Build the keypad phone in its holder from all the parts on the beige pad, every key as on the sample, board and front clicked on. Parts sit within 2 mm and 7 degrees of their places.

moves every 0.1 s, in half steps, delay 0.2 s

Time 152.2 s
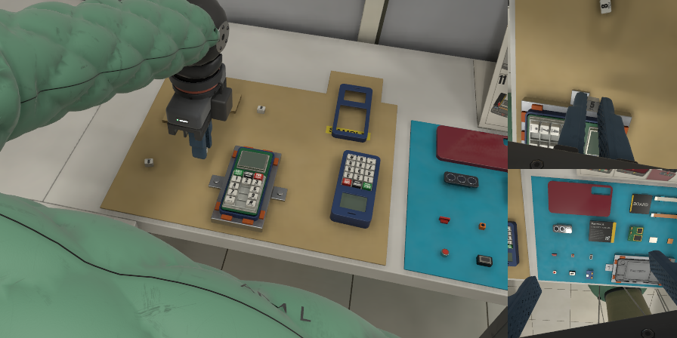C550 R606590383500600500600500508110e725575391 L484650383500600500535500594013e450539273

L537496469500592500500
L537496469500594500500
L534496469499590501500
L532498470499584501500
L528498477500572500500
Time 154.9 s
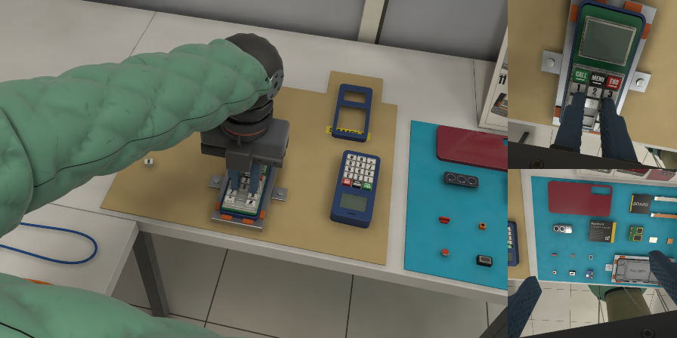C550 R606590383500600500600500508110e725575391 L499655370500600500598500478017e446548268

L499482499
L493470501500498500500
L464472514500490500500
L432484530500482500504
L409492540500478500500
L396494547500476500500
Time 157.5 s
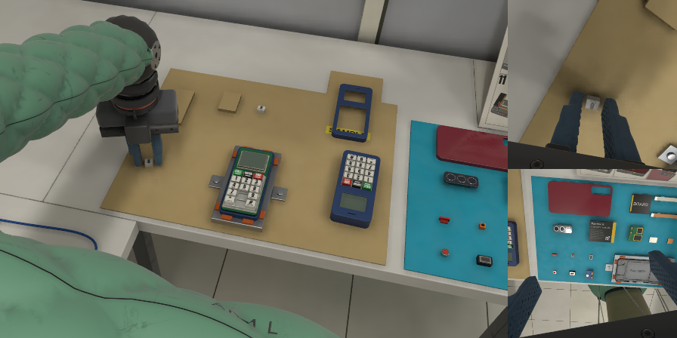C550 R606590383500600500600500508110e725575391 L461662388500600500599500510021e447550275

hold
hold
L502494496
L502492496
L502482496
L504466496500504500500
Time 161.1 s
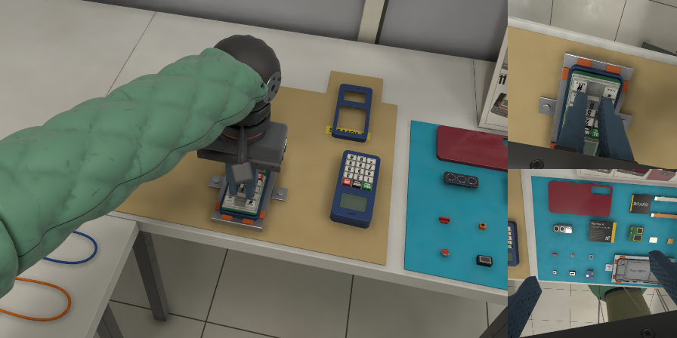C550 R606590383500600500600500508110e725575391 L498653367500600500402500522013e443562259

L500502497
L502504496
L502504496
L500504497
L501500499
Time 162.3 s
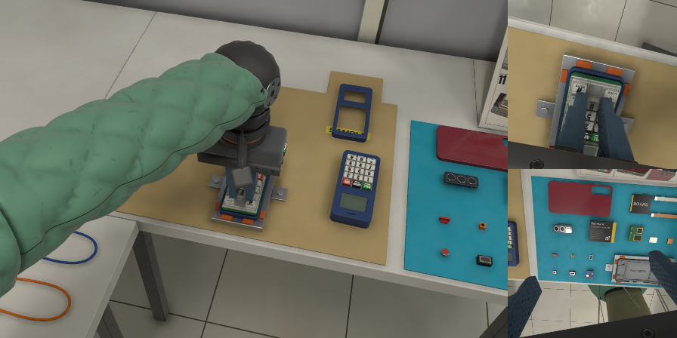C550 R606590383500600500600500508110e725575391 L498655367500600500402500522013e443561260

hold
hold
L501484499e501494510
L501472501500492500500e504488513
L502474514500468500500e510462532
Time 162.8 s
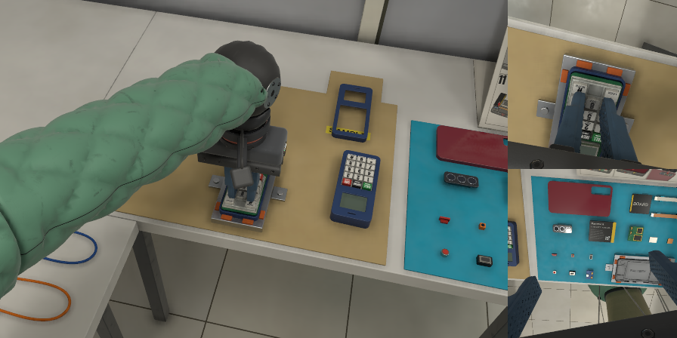C550 R606590383500600500600500508110e725575391 L498655367500600500402500522017e443561260

L506480530501442501504e516440553
L510488543501422501500e524428573
L511494550500412500500e529432585
L509496554500408500500e529440582
L509496551500408500500e531450581
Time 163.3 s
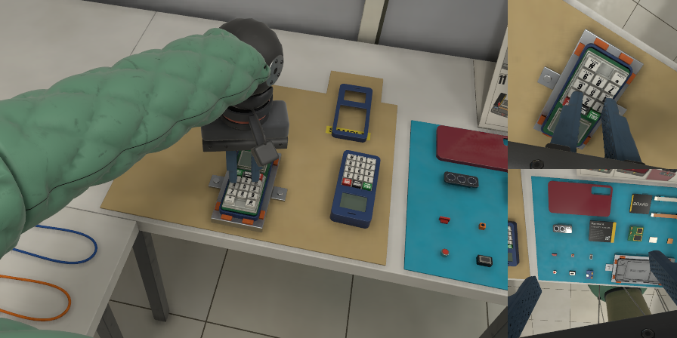C550 R606590383500600500600500508110e725575391 L499651373500600500401500485021e445553266

L511496550500408500500
L508496550500408500500
L509494551501406501500
L511494550501410501500
L511496550501410499500
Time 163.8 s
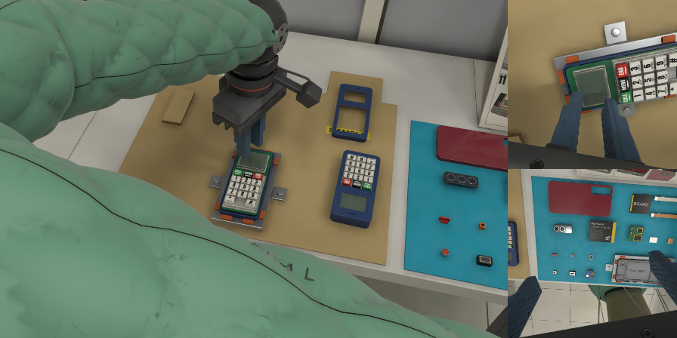C550 R606590383500600500600500508110e725575391 L501651387500600499446499416021e452540284

L508496553501408499500
L509496551501408501500
L511494550501410501500
L511494550500408500500
L509496551500408500500
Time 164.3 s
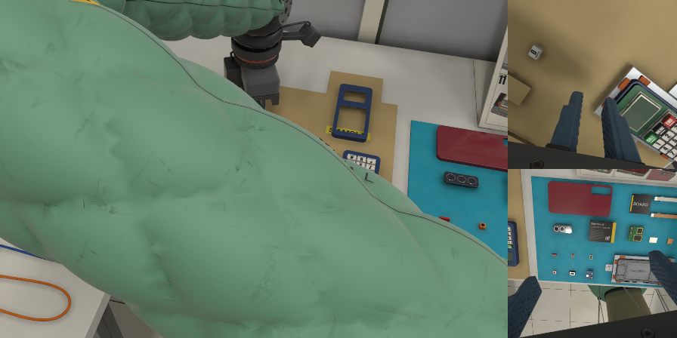C550 R606590383500600500600500508110e725575391 L503651402500600500527500404021e461531300

L509500549500412500500
L507502546500418500500
L506508536500432500500e543496561
L506512527501448501500
L505514517501468501500
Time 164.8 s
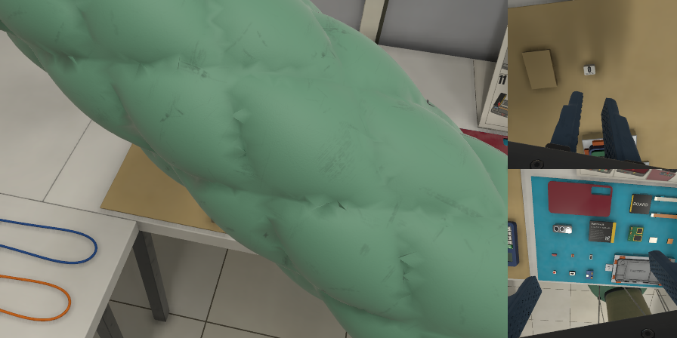C550 R606590383500600500600500508110e725575391 L505652415500600499589499454021e472526314

L503516506
L501510499501496499500
hold
hold
hold
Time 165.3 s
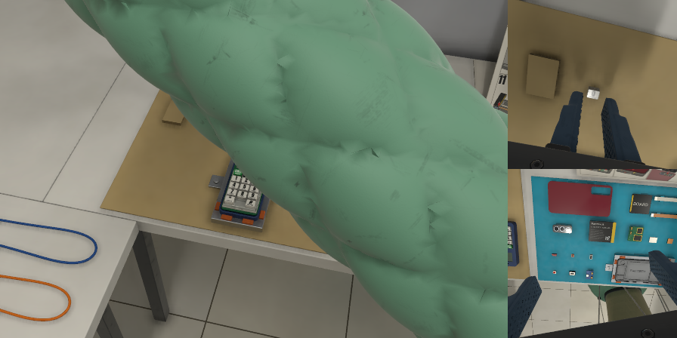C550 R606590383500600500600500508110e724575391 L506656420500600500598500479021e476525321

hold
hold
L503508497
L503516497500502503500
L503520497
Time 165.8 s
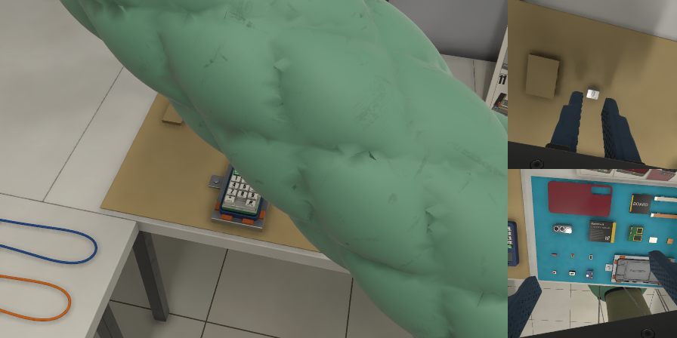C550 R606590383500600500600500508110e725575391 L506656420501600500598499479021e476525321

L503518497500500500500
L500514497
L500506497
L501500499
hold
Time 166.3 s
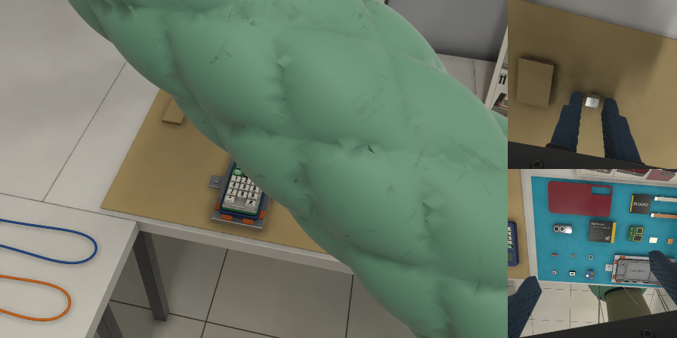C550 R606590383500600500600500508110e725575391 L506662420500600500598500478021e477527323

hold
L501496499500500500490
hold
hold
hold
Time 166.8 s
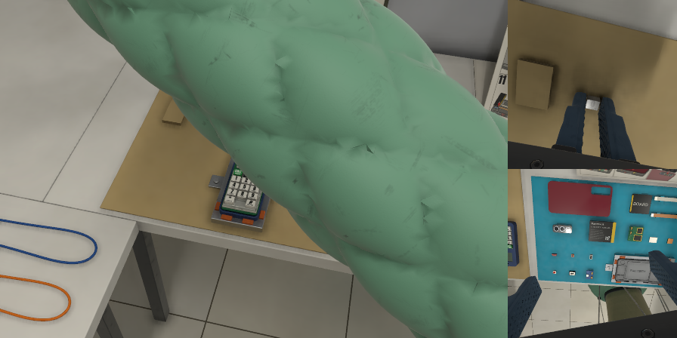C550 R606590383500600500600500508110e725575391 L506662420500600500598500478012e477528323

L503494497
L503482497
L500468494
L499448479
L496436457
L490446425e477474442
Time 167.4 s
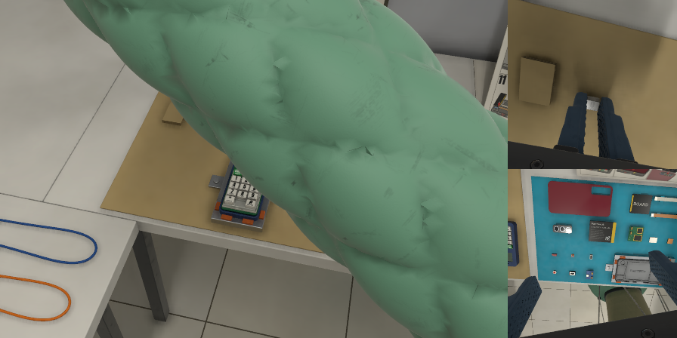C550 R606590383500600500600500508110e725575391 L506659419500600500598500478013e476526322

L484470395
L484488382
L482494380
L483498385e466498422
L486498388
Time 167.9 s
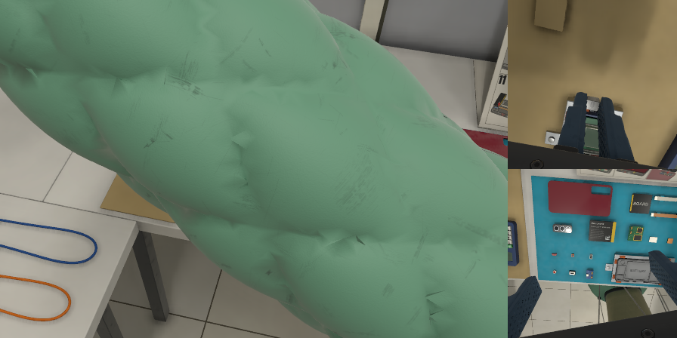C550 R606590382500600500600500508110e724575391 L503649398500600501598500478013e468519301

L487496398
L488498410
L489504429e487504460
L494510449
L497514473
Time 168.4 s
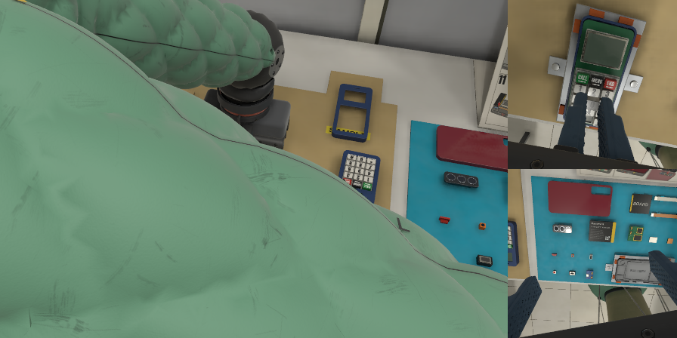C550 R606590383500600500600500508110e725575391 L499650371500600501598500478013e459519276

L499514490
L502508496
hold
hold
hold
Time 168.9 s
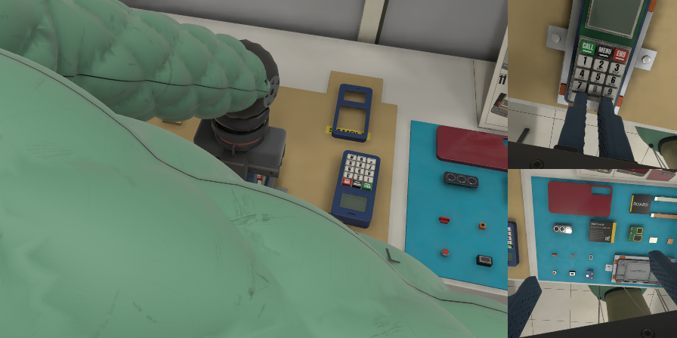C550 R606590383500600500600500508110e725575391 L498653364500600500598500478013e458520273

L500498497
hold
L501502499
L501506499
L501506499
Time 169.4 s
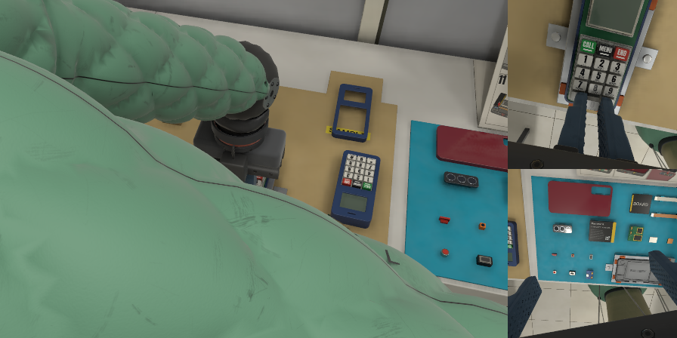C550 R606590383500600500600500508110e725575391 L498654364500600500598500478013e458520272

L502504496
hold
hold
hold
hold
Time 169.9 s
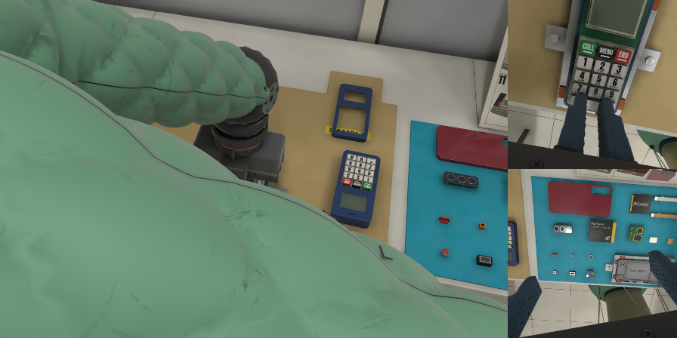C550 R606590383500600500600500508110e725575391 L498655364500600500598500478013e458520273

L501498499500498500504
hold
hold
hold
hold
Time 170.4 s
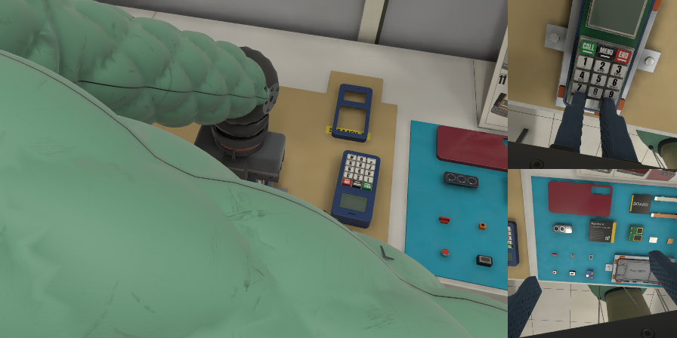C550 R606590383500600500600500508110e725575391 L498655364500600500598500479017e458520273

hold
L501486499
L506474503
L526472522
L545478546501500501540e523492572
L562488568500502500540e535488603
L573496579500500500540e545492619
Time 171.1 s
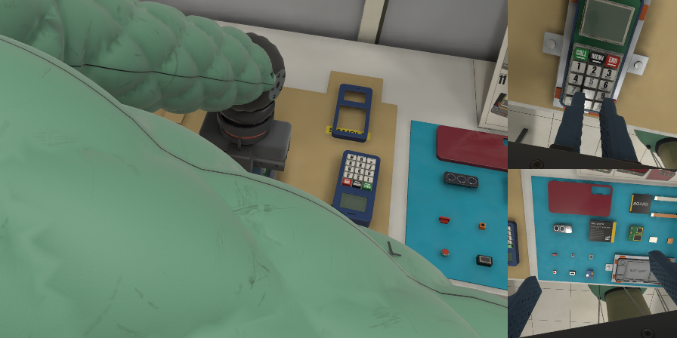C550 R606590382500600500600500508110e725575391 L501652368500600500598500479017e459519274

L579498582500500500540
L579496582
L577494581
L577496581e537532599
L579496582e536538595
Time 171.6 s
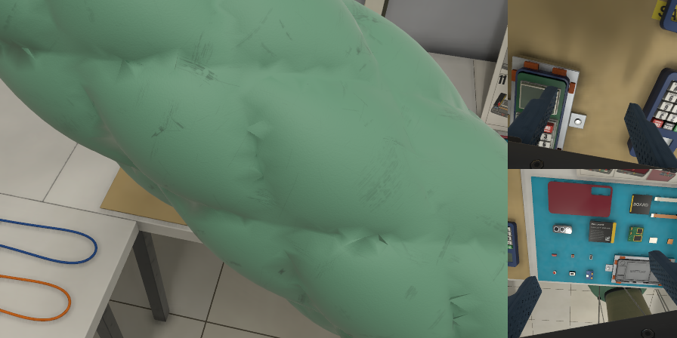C550 R606590383500600500600500508110e725575392 L520651389499600499598500479070e471515301

L576496582e546532594
L573494579e538542585
L566498572e534546578
L552508556e535534568
L539514540
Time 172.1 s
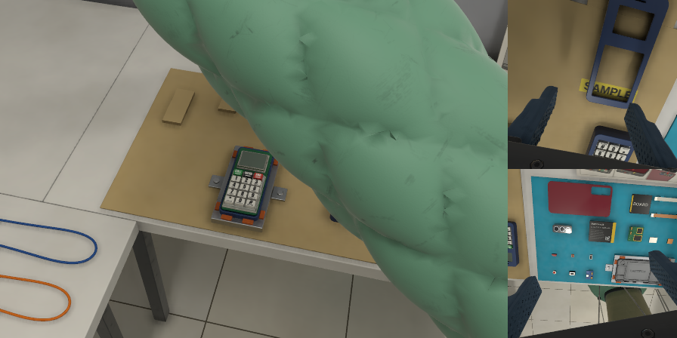C550 R606590383500600500600500508110e724575392 L540651411500600499598500479070e481521324

L522518521
L510514507
L501508499
hold
hold
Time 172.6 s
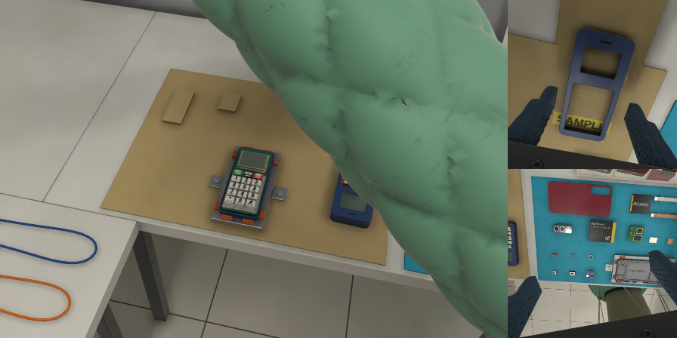C550 R606590383500600500600500508110e724574392 L547656419500600499598500479070e488525334

hold
L503508500
L503520500
L501526499
L500524497
L502518496
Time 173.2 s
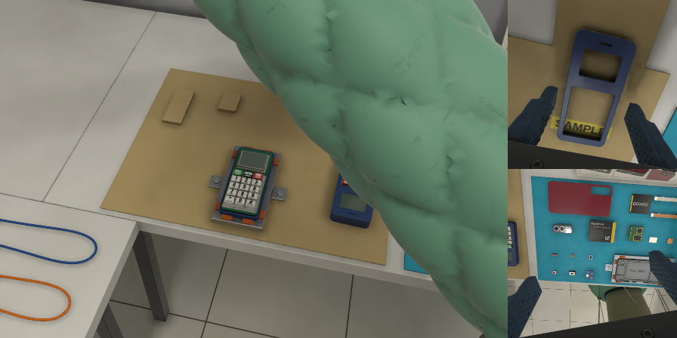C550 R606590383500600500600500508110e724574391 L547658419500600500598500479070e488526336

L503508497
hold
hold
L501496499501500501485
hold
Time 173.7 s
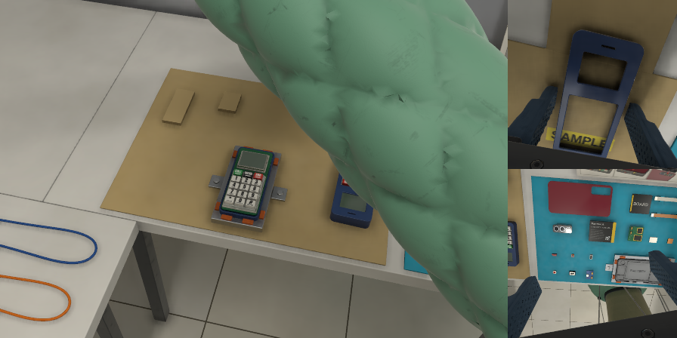C550 R606590383500600500600500508110e724574392 L547663419500600500598500479070e489528338

hold
hold
L501494499
L501484499500500500494
L499468496
L491448487
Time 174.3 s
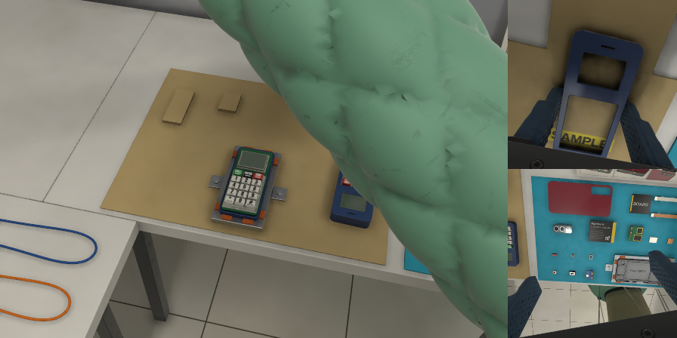C550 R606590383500600500600500508110e724574392 L547663419499600500598501479059e489528338

L480432475
L454438453
L431458433
L417478422
L414490419
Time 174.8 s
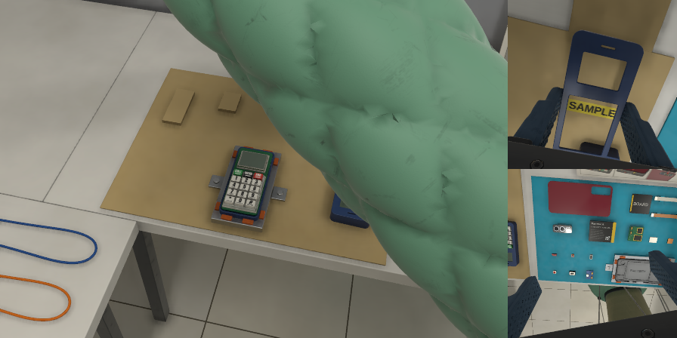C550 R606590383500600500600500508110e724574392 L541651414500600501598501479059e483523327

L415498420
L415498420
L420496422
L421496423
L429500432
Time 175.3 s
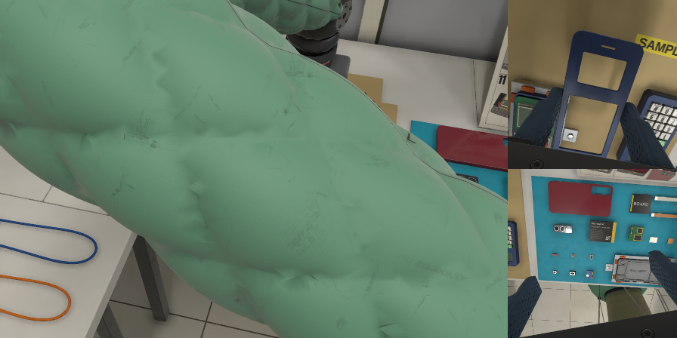C550 R606590383500600500600500508110e725575391 L519648393500600501598500478059e464526300

L440508444
L459522459
L475530476
L492528491
L499520496
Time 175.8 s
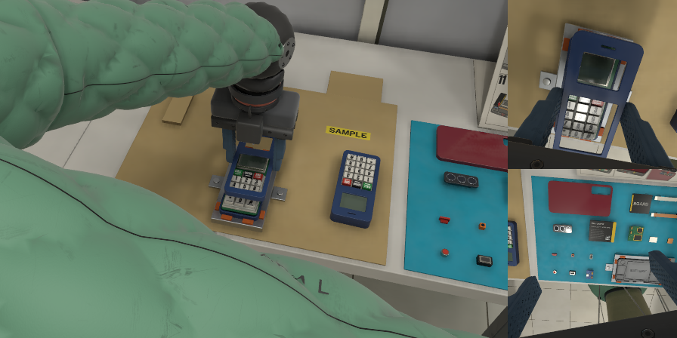C550 R606590382500600500600500508110e725575391 L502651377500600501598500478059e452536277

hold
hold
hold
hold
L501498499
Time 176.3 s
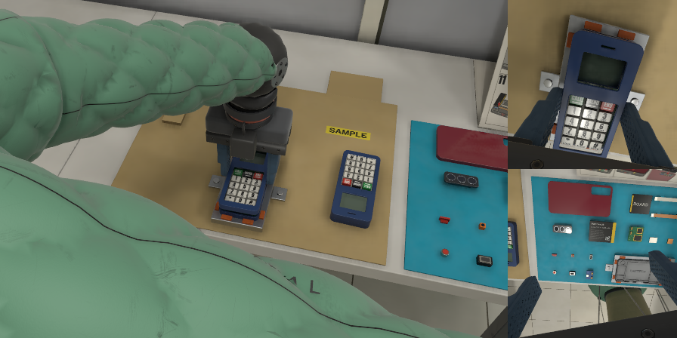C550 R606590383500600500600500508110e725575391 L500656376500600500598500479059e451538277

L501500499
L501502499
L501502499
L501502499
L500504497
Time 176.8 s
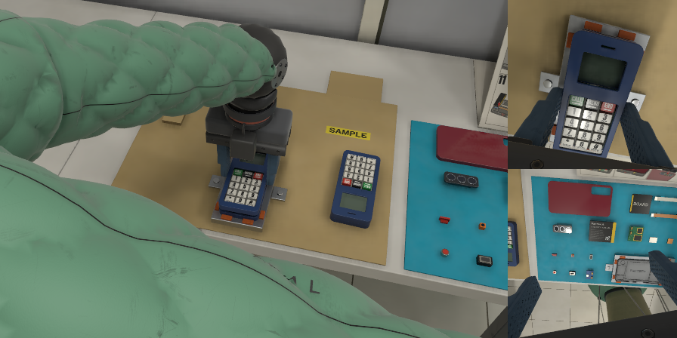C550 R606590383500600500600500508110e725575391 L500656376500600500598500479059e451538278

L500504497
L502504496
L500504497
hold
hold
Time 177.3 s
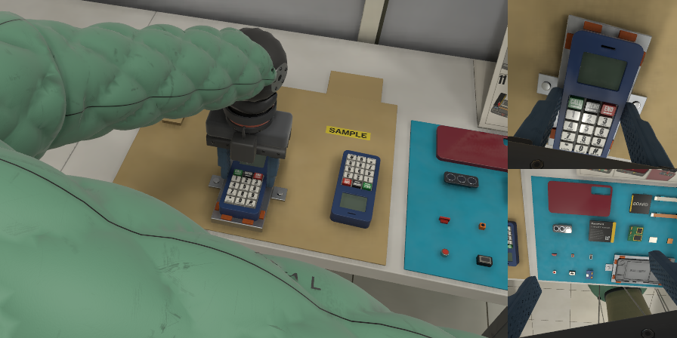C550 R606590383500600500600500508110e725575391 L501658376500600500598500479059e452538278

L501498499
L501494499
hold
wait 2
L501494499501500501515
L501494499500500500505
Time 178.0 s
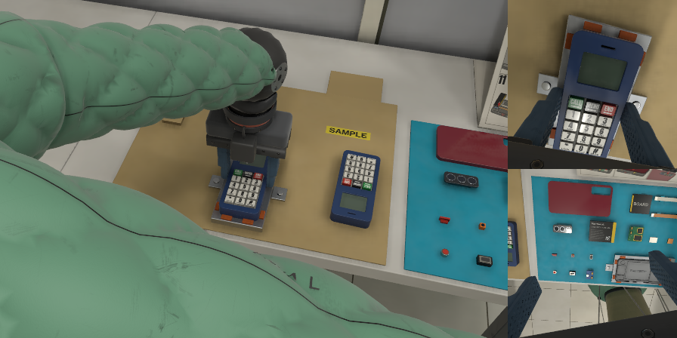C550 R606590383500600500600500508110e725575391 L501658376500600500598500479059e452538278

L501494499500500500500
hold
L502488496
L500476497
L500456497
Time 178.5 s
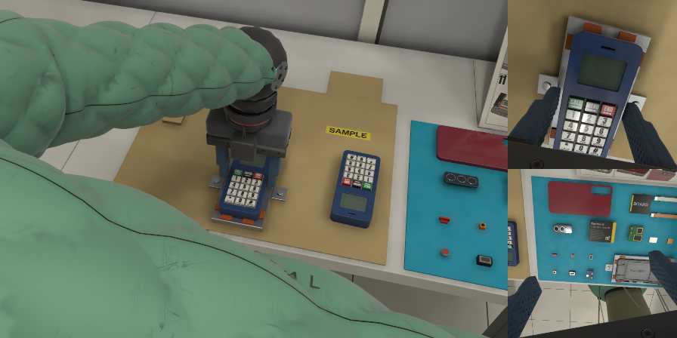C550 R606590383500600500600500508110e725575391 L501657376500600500598500479064e452538278

L502432496
L500412489
L499402482
L496418469
L492444456
